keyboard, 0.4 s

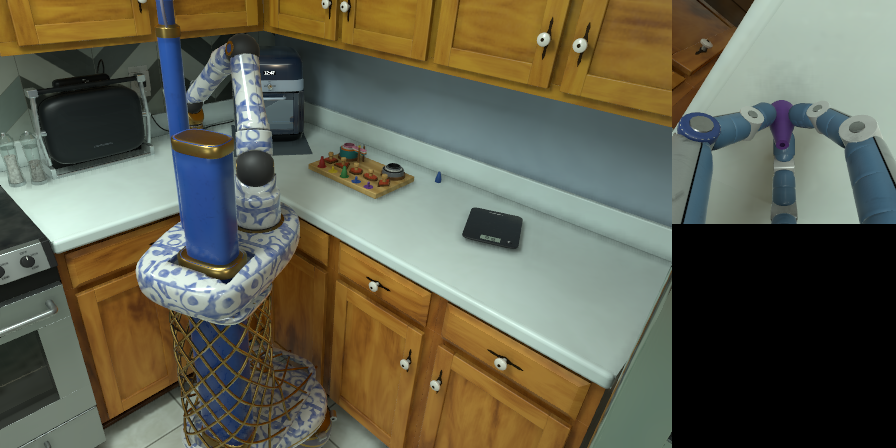R -458 741 1635, 1 100 1, -82 0 57, 14, tips 0 -16 146, 11 6 146, -14 8 146. Base. Camera 795, 2 50 87, 100 -4 0

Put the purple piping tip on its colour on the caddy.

> d78 r19 s2 x14
